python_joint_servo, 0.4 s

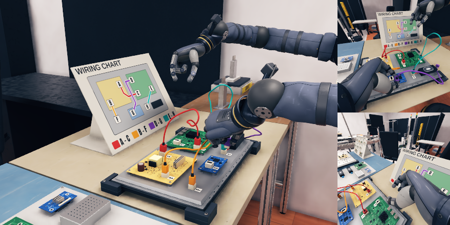R joints 96 17 -86 84 -106 45 -106, 609 127 230, -7 61 -79, 97 22 9, 17, tips 15 24 125, 15 69 126, 7 43 74, -10 40 66, -21 40 59. L joints 94 96 -96 111 123 -48 1, 441 352 127, -10 -56 -82, -98 20 -2, 3, tips 15 -33 124, 17 -59 126, 7 -45 63, -10 -43 56, -22 -42 51. Torso joints 637. Camera 383 1068 425, 26 -91 -31, -96 -28 0
right.servo_j([1.680, 0.300, -1.497, 1.472, -1.844, 0.790, -1.854])
right.gripper.move(0.017)
right.move_thumb(0.015, 0.024, 0.125)
right.move_index(0.015, 0.069, 0.126)
right.move_middle(0.007, 0.043, 0.074)
right.move_ring(-0.010, 0.040, 0.066)
right.move_little(-0.021, 0.040, 0.059)
left.servo_j([1.639, 1.673, -1.684, 1.934, 2.150, -0.842, 0.013])
left.gripper.move(0.003)
left.move_thumb(0.015, -0.033, 0.124)
left.move_index(0.017, -0.059, 0.126)
left.move_middle(0.007, -0.045, 0.063)
left.move_ring(-0.010, -0.043, 0.056)
left.move_little(-0.022, -0.042, 0.051)
torso.move(0.637)

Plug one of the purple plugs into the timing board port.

right.servo_j([1.679, 0.300, -1.497, 1.470, -1.843, 0.790, -1.856])
right.move_thumb(0.016, 0.024, 0.125)
right.move_index(0.016, 0.069, 0.126)
right.move_middle(0.006, 0.043, 0.074)
right.move_little(-0.021, 0.040, 0.060)
left.servo_j([1.562, 1.612, -1.798, 1.797, 2.411, -0.751, -0.257])
left.gripper.move(0.000)
left.move_thumb(0.019, -0.058, 0.114)
left.move_index(0.020, -0.034, 0.114)
left.move_ring(-0.011, -0.043, 0.055)
left.move_little(-0.021, -0.041, 0.051)
